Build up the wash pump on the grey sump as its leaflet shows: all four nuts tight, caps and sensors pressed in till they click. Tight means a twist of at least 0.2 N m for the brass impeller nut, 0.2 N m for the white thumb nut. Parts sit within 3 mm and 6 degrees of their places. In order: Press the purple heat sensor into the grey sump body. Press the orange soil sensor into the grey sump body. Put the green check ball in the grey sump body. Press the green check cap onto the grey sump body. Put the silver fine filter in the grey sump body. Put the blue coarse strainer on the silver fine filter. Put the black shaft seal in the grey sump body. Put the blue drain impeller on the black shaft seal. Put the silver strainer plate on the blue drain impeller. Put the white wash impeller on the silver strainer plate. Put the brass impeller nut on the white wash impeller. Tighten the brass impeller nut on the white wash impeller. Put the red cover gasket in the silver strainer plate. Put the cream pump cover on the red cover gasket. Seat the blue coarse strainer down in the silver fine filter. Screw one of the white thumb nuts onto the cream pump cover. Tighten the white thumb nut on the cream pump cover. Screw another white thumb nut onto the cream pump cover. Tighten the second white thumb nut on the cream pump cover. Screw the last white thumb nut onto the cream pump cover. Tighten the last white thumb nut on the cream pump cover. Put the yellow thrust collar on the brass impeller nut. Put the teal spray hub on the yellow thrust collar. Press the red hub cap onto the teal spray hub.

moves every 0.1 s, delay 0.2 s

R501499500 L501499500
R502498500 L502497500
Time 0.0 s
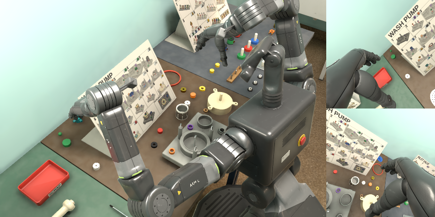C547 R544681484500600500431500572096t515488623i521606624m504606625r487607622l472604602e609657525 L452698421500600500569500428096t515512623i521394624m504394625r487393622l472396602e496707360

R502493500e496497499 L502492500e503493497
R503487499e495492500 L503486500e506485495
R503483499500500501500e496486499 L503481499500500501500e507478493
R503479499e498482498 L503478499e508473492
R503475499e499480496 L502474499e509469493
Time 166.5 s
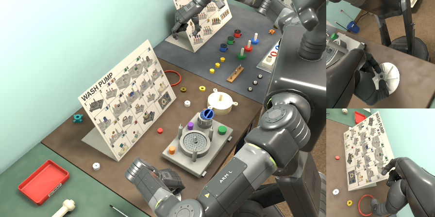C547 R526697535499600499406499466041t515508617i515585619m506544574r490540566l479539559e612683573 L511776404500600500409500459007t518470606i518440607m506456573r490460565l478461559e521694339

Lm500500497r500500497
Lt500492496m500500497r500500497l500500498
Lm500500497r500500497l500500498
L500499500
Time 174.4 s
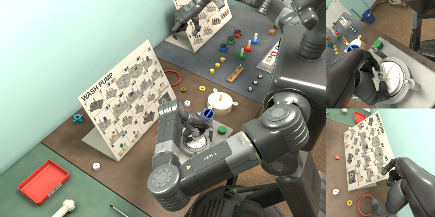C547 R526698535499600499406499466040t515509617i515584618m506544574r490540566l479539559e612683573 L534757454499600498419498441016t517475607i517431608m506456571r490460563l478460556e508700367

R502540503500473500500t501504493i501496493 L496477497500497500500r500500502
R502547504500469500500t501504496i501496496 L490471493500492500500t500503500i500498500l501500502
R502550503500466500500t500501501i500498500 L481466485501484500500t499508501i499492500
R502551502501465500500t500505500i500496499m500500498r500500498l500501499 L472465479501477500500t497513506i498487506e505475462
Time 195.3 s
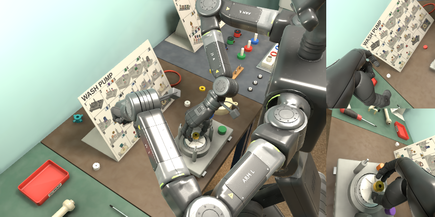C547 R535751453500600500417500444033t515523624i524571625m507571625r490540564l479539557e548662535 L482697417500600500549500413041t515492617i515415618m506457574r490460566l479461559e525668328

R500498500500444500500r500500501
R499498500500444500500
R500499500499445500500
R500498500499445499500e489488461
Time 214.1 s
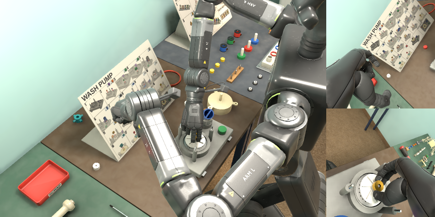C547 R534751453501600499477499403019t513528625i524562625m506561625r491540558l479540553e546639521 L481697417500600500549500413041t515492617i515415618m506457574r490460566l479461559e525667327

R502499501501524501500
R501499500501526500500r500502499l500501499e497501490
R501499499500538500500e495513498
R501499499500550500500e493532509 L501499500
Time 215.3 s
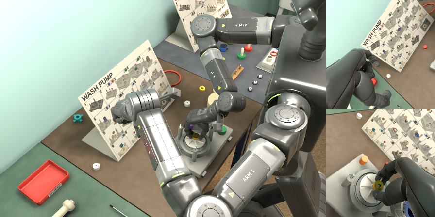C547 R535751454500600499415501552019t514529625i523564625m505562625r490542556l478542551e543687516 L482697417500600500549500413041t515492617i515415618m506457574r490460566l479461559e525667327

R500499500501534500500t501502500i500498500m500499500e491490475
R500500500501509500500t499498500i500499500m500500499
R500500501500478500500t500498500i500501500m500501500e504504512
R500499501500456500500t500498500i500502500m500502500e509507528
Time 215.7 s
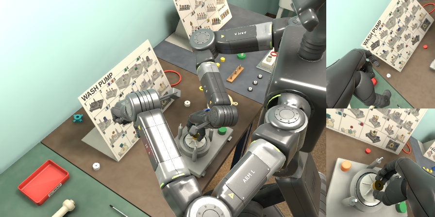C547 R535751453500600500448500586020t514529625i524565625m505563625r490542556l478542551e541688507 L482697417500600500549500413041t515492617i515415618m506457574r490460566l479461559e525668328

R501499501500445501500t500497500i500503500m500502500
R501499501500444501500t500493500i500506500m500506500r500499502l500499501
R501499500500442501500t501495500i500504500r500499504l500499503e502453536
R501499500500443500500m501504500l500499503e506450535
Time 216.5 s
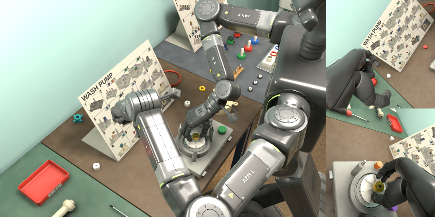C547 R534752453500600500410500457034t515522624i524571625m506571625r490540563l478539557e547665533 L482697417500600500549500413041t515492617i515415618m506457574r490460566l479461559e525667328

R501498501500444500500r500500502e499450485
R500499500499443500500r500500501
R500499501500444500500l501500501
R500498501500444500500e488474453
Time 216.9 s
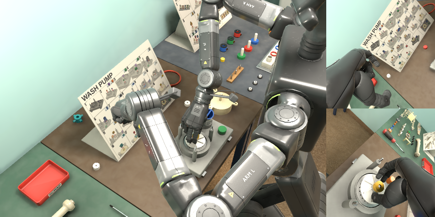C547 R535752453499600500469499405033t515523625i524571625m506571625r490540566l478539559e547646529 L482697417500600500549500413041t515492617i515415618m506457574r490460566l479461559e525667328

R501498501500444499500e489493464
R501499502500444499500e489512477
R501500503501444500500e489526487
R501499502501445500500e489534490
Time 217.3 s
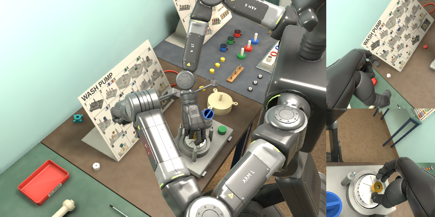C547 R535751453500600499546499411033t515523625i524571625m506571625r490540566l479539559e543642515 L481697417500600500549500413041t515492617i515415618m506457574r490460566l479461559e525667328

R501500501501445500500e490540490
R500499500501449500500t500505500i500497500m500497500e492540489
R500499500501468501500t500506500i500495500m500495500e495529492
R500499500t500506500i500495500m500495500
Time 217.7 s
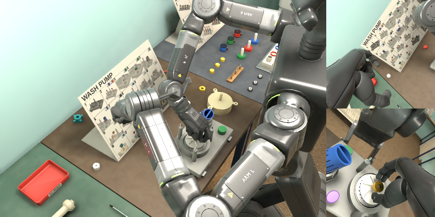C547 R535751454500600499595499467031t515524625i524570625m506570625r490540566l479539559e539657512 L481697418500600500549500413041t515492617i515415618m506457574r490460566l479461559e525667328

R501499500500498500500t500506500i500495500m500495500
Rt500501500i500495500m500495500
Ri500495500m500498500
Rt500507498i500498499m500499499
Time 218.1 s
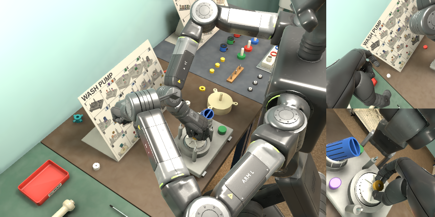C547 R534751454500600500598500479021t515528625i524564626m506564626r490540566l479539559e539660511 L482697418500600500549500413041t515492617i515415618m506457574r490460566l479461559e524668328

R501500500500505500500t501513496i499497498m500497498r500500497l500500498e501506506
R501500500500524500500t501515496i499496498m500496498e508518529
R502499501500544500500t501511497i499496499m500497499r500500497l501500497e514517546
R502499501499555500500t501511497i499495499m500496499r500500497
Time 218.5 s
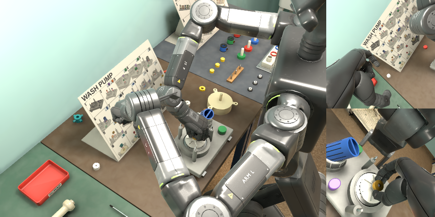C547 R534752453500600500594500467019t515530624i524564625m506564625r490540564l479539558e540663516 L481697417500600500549501413041t515492617i515415618m506457574r490460566l479461559e525667328

R502499500499556500500t501512497i499494499r500500497l501501498e516484535
R502499500500556500500t502514496i499494498m500495498r500500497l500500498
R502499499500556500500r500500497l500500498
R502499499500554500500t503514496l500500498
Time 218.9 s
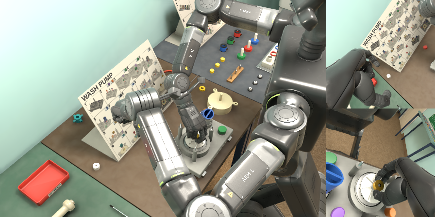C547 R534751454500600500544500410019t514530624i524564625m506564625r490540561l479540555e546659531 L482697418500600500549500413041t515492617i515415618m506457574r490460566l479461559e525667327

R502498498499552500500r500501497l500501498
R502498498499548500500e494454454
R501498499499543501500e496475466
R501499500501542501500t504516496i499497500m500498499r499501499l500501498e496493479
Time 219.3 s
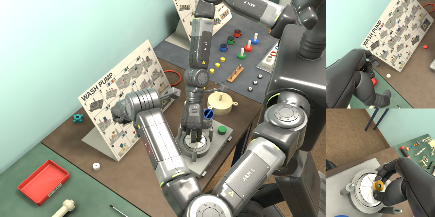C547 R534751453501600499474499403019t513528625i524562624m506562624r490541558l479541553e546640521 L481697418500600500549500413041t515492617i515415618m506457574r490460566l479461559e525667327

R500499500501546501500e494509491
R500499500500551500500e492527504
R501499500500555500500t505516496r500501499e492553515
R501499500501556500500e493574516
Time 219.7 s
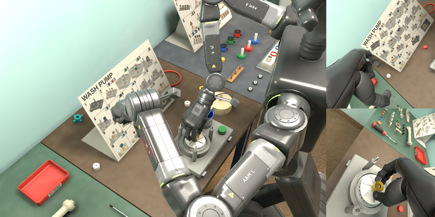C547 R534751453500600498420499440019t513528625i523562625m506562624r490541557l478542551e544643518 L482697418500600500549500413041t515492617i515415618m506457574r490460566l479461559e525667328

R501499500501557500500e497590511
R501499500501556499500e501588495
R501500500501557499500t505516495i499496498m500496499r500501500
R501499499501557500500e503560469
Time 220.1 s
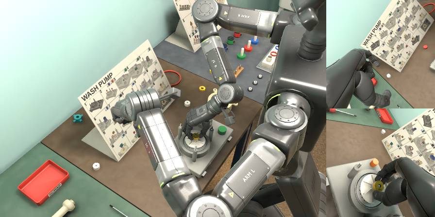C547 R534751453500600499401500513019t514529625i523563625m506563624r490542556l478542551e542674522 L482697417500600500549500413041t515492617i515415618m506457574r490460566l479461559e525668327

R501499500501556500500e501540465
R500499500500552500500t503511497m500497499e494508465
R500499500501535500500t501503500i500498500m500499500e492493474
R500499500501512500500t499499500i500499500m500501500
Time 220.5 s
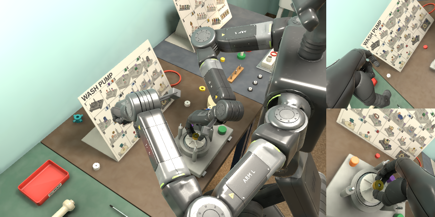C547 R535752453500600499438501579019t516530624i523564625m506564625r490543556l478542551e542690510 L482697417500600500549500413041t515492617i515415618m506457574r490460566l479461559e525667328

R500500501500482500500t500499500i500501500m500501500e503503510
R500500501499458500500t500498500i500502500m500502500e506500526
R501499501500446500500t500498500i500503500m500502500
R501499501500444501500t500494500i500505500m500505500r500499501l500499501e504473536
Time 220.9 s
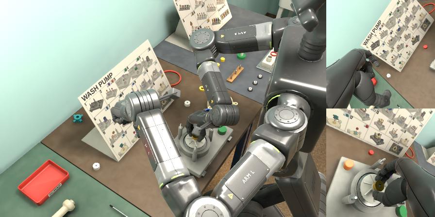C547 R534752453500600499427501569023t515527625i524565625m506565625r490543556l478542551e543689512 L482697417500600500549500413041t515492617i515415618m506457574r490460566l479461559e524667328

R501499500500443501500r500500503e504460537
R501499500500443500500t500497500r500498506l500499504e507455536
R501498500500443500500r500499503e511455534
R501499501499444500500r500497504l501499506e514456532
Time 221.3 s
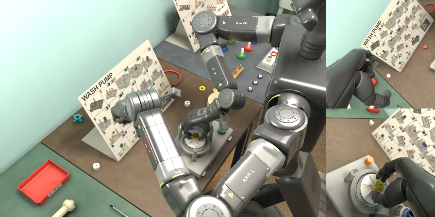C547 R534752453500600500400500496033t515522625i524570625m506570625r490542559l478540552e544675526 L482697418500600500549500413041t515492617i515415618m506457574r490460566l479461559e525667328

R501498502499443500500r500498503
R501499501499444500500l501499504e507453507
R501498500499444500500r500500502l500500502
R500498500500444500500
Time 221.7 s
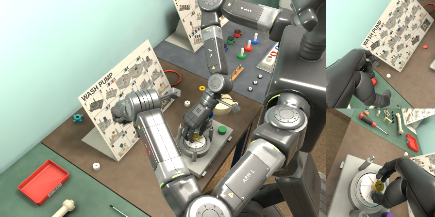C547 R535752453500600500433500426033t515522625i524570625m506570625r490539564l479539558e549657535 L482697418500600500549500413041t515492617i515415618m506457574r490460566l479461559e525667328

R500498501500443500500r500501501
R500499501500444500500r500501501e488473453
R500499501499443500500e489493464
R501499501500443499500e489511476
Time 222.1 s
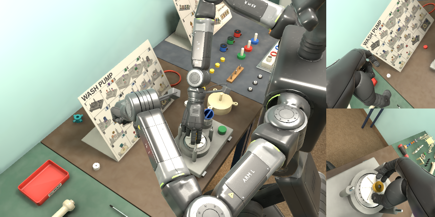C547 R534751453499600500505500400033t515522625i524570625m506570625r490540565l479539559e545641520 L481697417500600500549500413041t515492617i515415618m506457574r490460566l479461559e525667328

R502499502501444499500e489525486
R501499502501444500500e489534490
R500500501501444500500e490540490
R500499500501448501500t500504500i500498500m500498500e491540487
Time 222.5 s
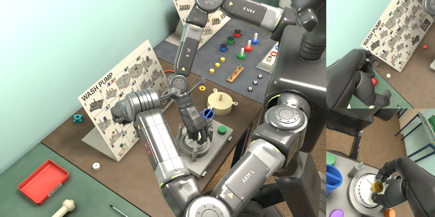C547 R535751453500600499575499434033t515522625i524570625m506570625r490540566l479539559e541649514 L481697418500600500549500413041t515492617i515415618m506457574r490460566l479461559e524667328

R500499499501465500500t500506500i500496500m500495500e495531492
Rt500506500i500496500
R501500500500498500500t500506500i500496500m500495500
Rt500505500i500496500m500495500
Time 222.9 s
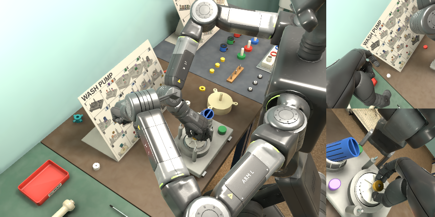C547 R534751453500600500598500478025t515527625i524567625m506566625r490540566l479539559e539661511 L481697417500600500549501413041t515492617i515415618m506457574r490460566l479461559e525667328

Rt500500499i500496500m500495500
R502499500500500500500t501503499i500499500m500499500
R501499500500503500500t501509498i500498499m500498499r500500499l500500499e501505505
R501499500500522500500t502515497i499497499m500497498r500500497l500500497e507516527
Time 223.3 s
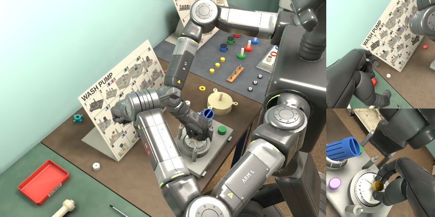C547 R534752453500600500598500478021t514527625i524564626m506563626r490540566l479539559e539661511 L482697417500600500549500413041t515492617i515415618m506457574r490460566l479461559e525667328

R501499501500542500500t502516496i499495499m500495498l501500497e514515545
R502499502500554500500t501510498i499496499m500497499r500500497e519510551
R503499501500556500500t502511497i499495498m500496498r500500497l501501498e520500545
R503499500499557500500t503511497i499494498m499494498l500500498
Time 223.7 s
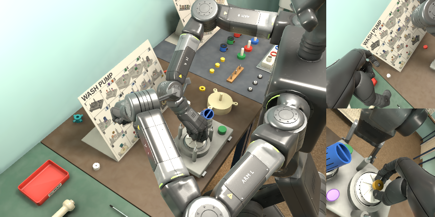C547 R534752454500600500576500435019t514531625i524565626m507564625r490540563l479539557e543665526 L481697418500600500549501413041t515492617i515415618m506457574r490460566l479461559e525667328

R502498500499556500500t504513496i499494498r500500497l500500498 L502497499500500500500
R502499499499551500500m500494498l500500498 L501499499
R503499498499544500500m500495498r500501497l500501498
R503498498499539500500t503514496l500501498e489440446
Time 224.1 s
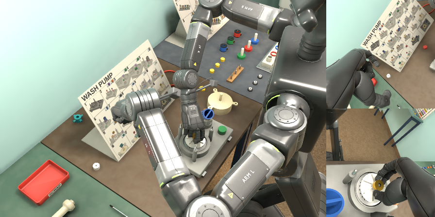C547 R534752454500600500510500401019t514530624i524564625m506563625r490540559l479540554e548654534 L482697418500600500549500413041t515492617i515415618m506457574r490460566l479461559e525668328

R502498499499532500500e492461455
R501499500501527501500t505516496i500497499m500497498r499501499l500501498e496483476
R501499501501524501500
R502499501501523500500m500497499e498498491
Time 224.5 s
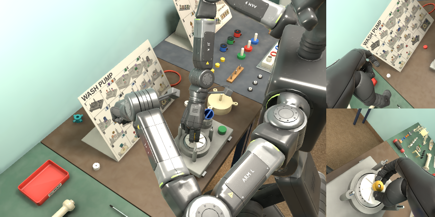C547 R534752453500600499464499407019t512528625i524562624m506562624r490541557l478541552e545638518 L481697417500600500549500413041t515492617i515415618m506457574r490460566l479461559e525667327

R501499499500526500500r500501499e497503494
R501498498500538500500t505515496e495516501
R501498498500549501500i499496499r500501499e493536510
R501499499500555500500e492557517
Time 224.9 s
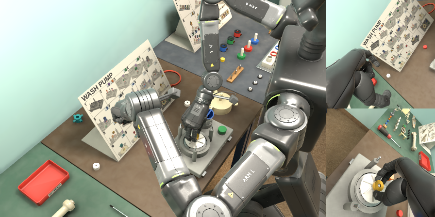C547 R534752453500600499430499428019t513528625i524563624m506562625r490542556l478542551e544640517 L482697417500600500549500413041t515492617i515415618m506457574r490460566l479461559e525667328

R501499499501556500500t506516496e494577515
R501499499501557500500r500501500e498590506
R501499500501557499500e500581488
R501499500501557499500m500496498
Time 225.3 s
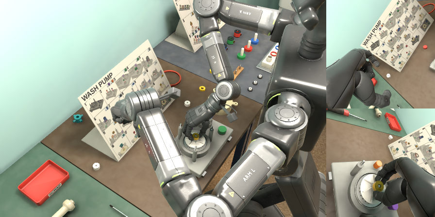C547 R534752453500600499400500498019t513529625i524563624m506562625r490543556l478542551e542668523 L482697417500600500549500413041t515492617i515415618m506457574r490460566l479461559e525668328

R501499499501557500500e503557468
R501499499501556500500e501538465
R501499500500550500500e494507467 L501499502
R500499500501531500500
